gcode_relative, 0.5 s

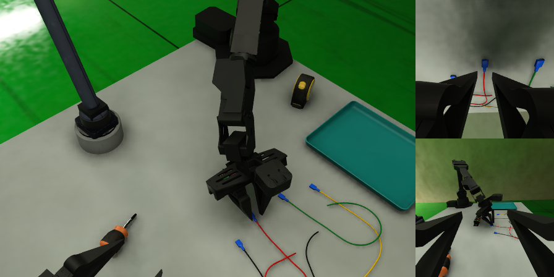R 377 -190 1052, -9 100 -2, 100 9 -2, 66. L 387 70 875, 42 -11 -90, 29 96 1, 21. Camera 607 -305 1568, -45 49 -75, 73 68 0

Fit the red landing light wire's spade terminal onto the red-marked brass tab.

T2 G91 G1 X2.0 Y0.9 Z-9.8 A0.0 B0.4 C0.5 S21.5
